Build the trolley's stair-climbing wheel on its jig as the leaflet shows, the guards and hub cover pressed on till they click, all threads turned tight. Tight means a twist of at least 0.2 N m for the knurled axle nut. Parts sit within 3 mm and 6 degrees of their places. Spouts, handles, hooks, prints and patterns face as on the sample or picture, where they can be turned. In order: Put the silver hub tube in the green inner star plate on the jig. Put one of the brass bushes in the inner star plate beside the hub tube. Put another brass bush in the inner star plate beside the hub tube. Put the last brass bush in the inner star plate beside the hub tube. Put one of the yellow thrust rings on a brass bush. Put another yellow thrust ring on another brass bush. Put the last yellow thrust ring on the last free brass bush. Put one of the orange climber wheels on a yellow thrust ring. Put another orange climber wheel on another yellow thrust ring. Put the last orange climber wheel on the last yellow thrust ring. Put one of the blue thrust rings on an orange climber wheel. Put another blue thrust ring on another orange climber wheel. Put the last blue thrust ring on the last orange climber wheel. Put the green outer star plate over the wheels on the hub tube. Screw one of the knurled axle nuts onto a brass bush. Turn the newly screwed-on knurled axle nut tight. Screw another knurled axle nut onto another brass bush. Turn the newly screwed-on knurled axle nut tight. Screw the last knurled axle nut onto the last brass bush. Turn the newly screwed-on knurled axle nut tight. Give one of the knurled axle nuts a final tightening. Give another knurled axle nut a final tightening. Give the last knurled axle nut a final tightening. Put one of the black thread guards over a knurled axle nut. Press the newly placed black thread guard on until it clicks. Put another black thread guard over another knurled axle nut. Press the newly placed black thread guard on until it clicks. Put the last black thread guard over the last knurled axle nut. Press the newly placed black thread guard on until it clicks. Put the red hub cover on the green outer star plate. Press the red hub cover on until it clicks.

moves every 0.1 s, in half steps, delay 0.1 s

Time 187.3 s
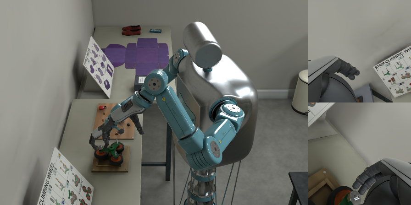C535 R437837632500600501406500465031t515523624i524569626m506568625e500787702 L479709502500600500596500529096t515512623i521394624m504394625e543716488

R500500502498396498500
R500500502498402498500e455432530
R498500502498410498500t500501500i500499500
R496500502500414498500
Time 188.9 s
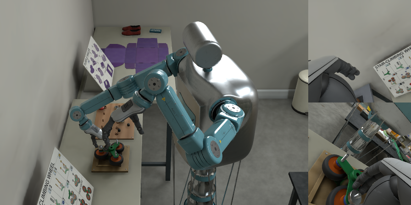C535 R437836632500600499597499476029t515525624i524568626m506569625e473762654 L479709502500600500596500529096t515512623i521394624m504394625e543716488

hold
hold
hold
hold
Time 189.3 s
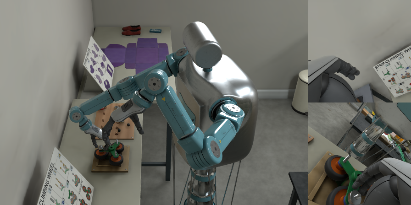C535 R437836633500600500597500477029t515525624i524568626m506569625e473762653 L479709502500600500596500529096t515512623i521394624m504394625e543716488

hold
R500502500
hold
hold
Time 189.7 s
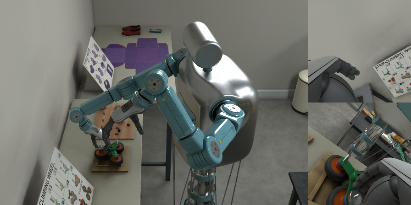C535 R437837633500600500597500477029t515525624i524568626m506569625e473761653 L479709502500600500596500529096t515512623i521394624m504394625e543716488

Rt500501500i500498500m500498500
Rt500504500i500494500m500495500
hold
Rt500504500i500494500m500495500e499502510
R500500498500504500500t500499500i500499500m500499500
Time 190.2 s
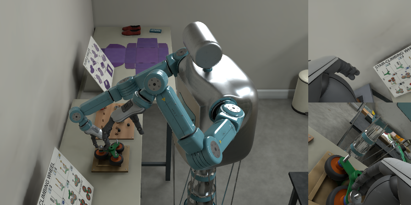C535 R437837632500600500597500477022t515527624i524564626m506565625e473762653 L479709502500600500596500529096t515512623i521394624m504394625e543716488

R498502500500514500500t501507498i499496498m500497498
R498502500500538502500t501514496i498492497m500494497
R500502500500562502500t502519494i498489496m500491496
R500500500498578500500
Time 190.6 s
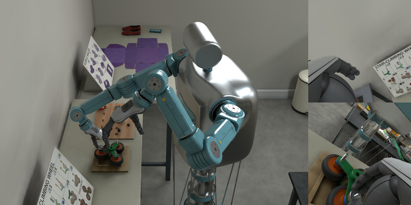C535 R437837632499600501591501459019t515529624i524563625m507564625e472765668 L479709502500600500596500529096t515512623i521394624m504394625e543716488

R500500500498594500500m499492497
R500500500498606500500
R500500500498612500500
R500500500500610500500
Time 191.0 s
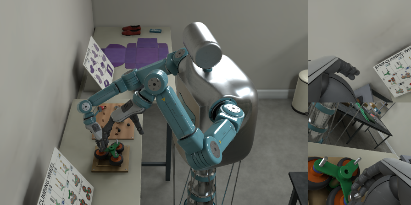C535 R437837633500600501543501410018t515529624i525563625m506563624e480771694 L479709502500600500596500529096t515512623i521394624m504394625e543716488

R500500500500602500500
R500500500498594500500
R502502498498590502500e540514542
R502500498498588502500
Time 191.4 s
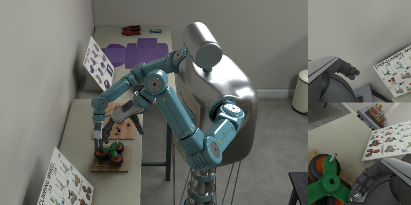C535 R437837633500600501472501404018t515530624i525563625m506563625e489773708 L479709502500600500596500529096t515512623i521394624m504394625e543716488

R502500498498588500500e539538506
R500502498500594500500
R500500498500604500500
R498500498500610502500
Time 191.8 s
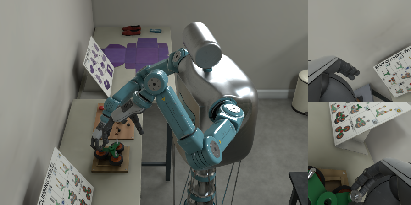C535 R437837633500600501424501435018t514529624i525562625m506563625e495779708 L479709502500600500596500529096t515512623i521394624m504394625e543716488

R498500498500614502500
R498500498500614502500
R498500498500614500500
R498500498500614500500e497526382
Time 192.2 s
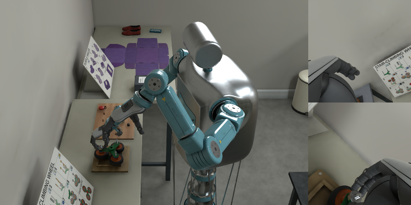C535 R437837633499600500402500520018t514529624i524562625m506562625e502795686 L479709502500600500596500529096t515512623i521394624m504394625e543716488

R500500498502608500500
R500498498504572500500
R502498498502530498500t504519495i498492498
hold
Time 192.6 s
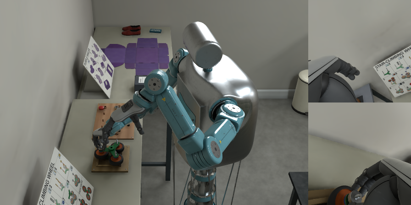C535 R437837633499600500432499574018t513529624i524561625m506563625e500796671 L479709502500600500596500529096t515512623i521394624m504394625e543716488

hold
R500500498t503513496i499493498m500495498
Rt501505499i500497499m500498499
R498500500502498500500t500499500i500500499m500501500
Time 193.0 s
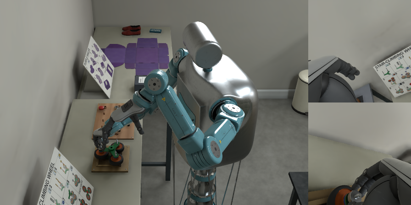C535 R437837633500600500433500574019t514529624i524562625m506563625e500796670 L479709502500600500596500529096t515512623i521394624m504394625e543716488

R498500500500488500500t500499500i500501500
R500500500500450500500t500498500i500502500m500502500
R500502500500412500500t500498500i500503501m500502500e505492596
R500502500500392498500t500498500i500503500m500503500
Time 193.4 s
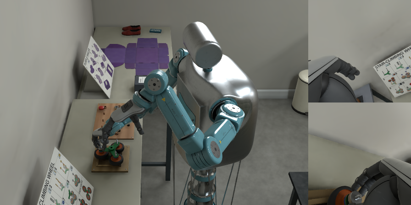C535 R436837632499600500417499556023t514526624i524564625m506565625e501796681 L479709502500600500596500529096t515512623i521394624m504394625e543716488

R502502502500388498500t500498500
R502500500500388498500m500501500
R502500500500388498500e479440592
R502500500500388498500t500501500i500502500m500501500
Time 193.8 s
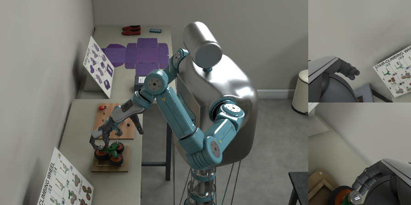C535 R437837632500600501403500478028t514524624i524566625m506567625e499787702 L479709502500600500596500529096t515512623i521394624m504394625e543716488

R500502502498392498500
R498500502498402498500t501501500i499502500e457432530
R498498502498412498500m501501500
R496498502498416498500
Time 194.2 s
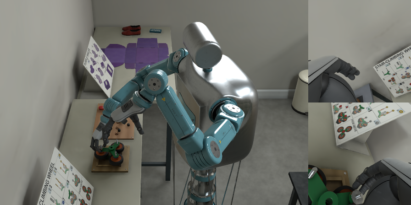C535 R437837632500600502445501417028t515525624i524568625m506568625e490773709 L479709502500600500596500529096t515512623i521394624m504394625e543716488

R496500500500416498500
R498500500500412500500
R500498498498402500500
R500498498498394498500
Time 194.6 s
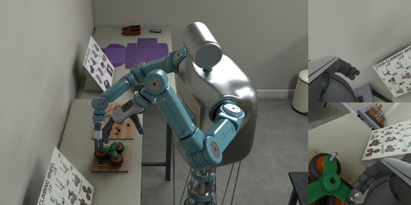C535 R437837633500600501505501400029t515525624i523569625m507569625e483772699 L479709502500600500596500529096t515512623i521394624m504394625e543716488

R500498498500388498500
R500498498502388500500
R500498498502402500500
R502500500502422500500
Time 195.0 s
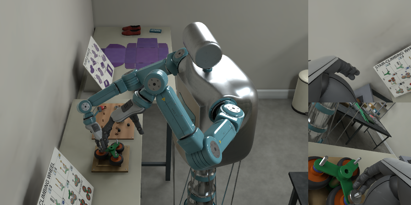C535 R436837632500600500575500433029t515525624i523569625m507569625e474768675 L479709502500600500596500529096t515512623i521394624m504394625e543716488

R502500502502434500500
R500500502502444500500
R498500500502464500500
R500500500
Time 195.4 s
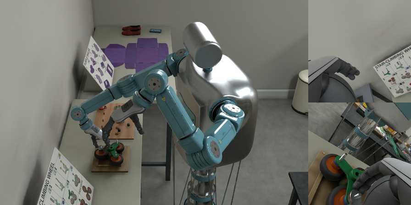C535 R437837632500600499596499472029t515525624i523569625m507569625e472762655 L479709502500600500596500529096t515512623i521394624m504394625e543716488

hold
hold
hold
hold
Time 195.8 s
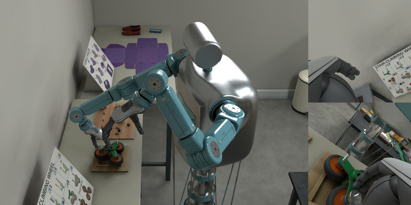C535 R437837633500600500597500475029t515525624i523569625m507569625e473762653 L479709502500600500596500529096t515512623i521394624m504394625e543716488

Rt500505500i500495500m500495500
hold
hold
Rt500499500i500495500m500495500
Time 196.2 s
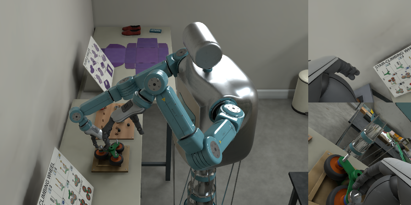C535 R437837632500600500597500475022t515528624i524565625m507565625e473762653 L479709502500600500596500529096t515512623i521394624m504394625e543716488

R500500500500502502500t501506498i500497499m500497499
R500500500500510502500t501514496i499494498m499495498
R498502500500538500500t502521494i499492497m499493496e499514572
R498500500500566500500t502519494
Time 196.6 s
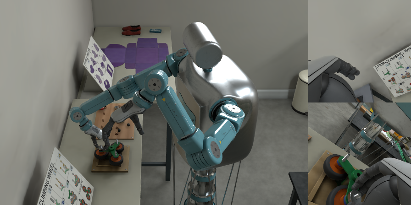C535 R437837632499600501595501469019t515529624i524564625m506564625e472764663 L479709502500600500596500529096t515512623i521394624m504394625e543716488

R502500500498584500500i498490497m500491496
R502500500498598500500m500491497
R500500500498608500500e542520629
R500500500498612500500
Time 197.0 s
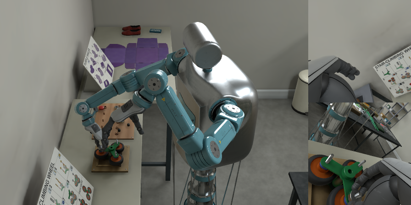C535 R437837633499600501565501424018t515530624i524564625m506563624e475769683 L479709502500600500596500529096t515512623i521394624m504394625e543716488

R500500500498610500500
R500500500498600502500
R500500498500590502500
R502500498498586500500e537518535
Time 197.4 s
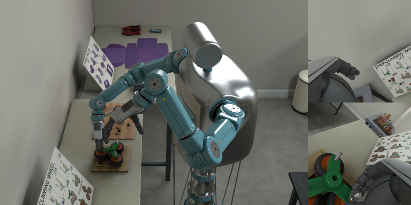C535 R437837633499600501484501401018t515530624i524564625m507563625e486770707 L479709502500600500596500529096t515512623i521394624m504394625e543716488

R502500496498588500500e552548515
R502500498498592500500
R500500498498598500500
R498500498500606500500
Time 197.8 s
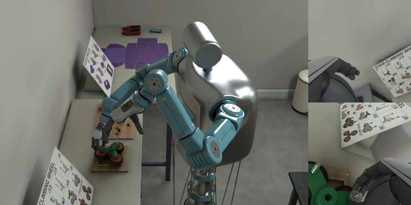C535 R437837633500600501428500431018t514530624i523563625m506563625e496780708 L479709502500600500596500529096t515512623i521394624m504394625e543716488

R498500498500612502500
R498500498500614502500
R498500498500614500500
R498500498500614500500
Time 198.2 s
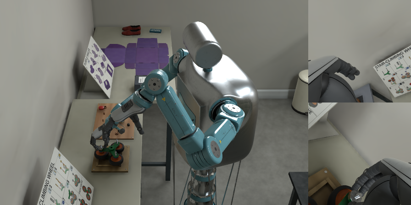C535 R437837633500600500400500504018t514529624i523563625m506563625e502793691 L479709502500600500596500529096t515512623i521394624m504394625e543716488

R498500498502614500500
R500498498502604500500t504520494i499492498m499493497
R500498498502562500500
R500498498502522500500
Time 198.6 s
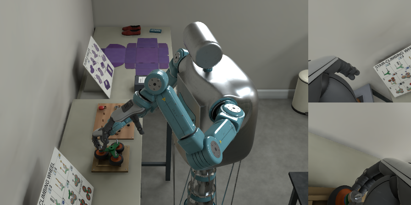C535 R437837632499600499430500572018t514529624i524563625m506563625e502797670 L479709502500600500596500529096t515512623i521394624m504394625e543716488

hold
hold
Rt502514496i499494498m500495498
R498500500502494498500t501504499i500498499m500498499
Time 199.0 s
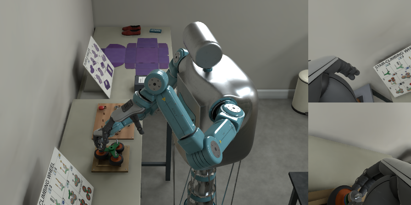C535 R437837632499600500433499574018t514529624i524563625m506563625e502797670 L479709502500600500596500529096t515512623i521394624m504394625e543716488

R498500500502462498500t500499500i500501500m500501500e496496541
R500500500502426498500t500499500i500502500m500502500
R502500500502402498500t500499500i500503500m500503500
R502502500502390496500t499499499i500503500m500503500
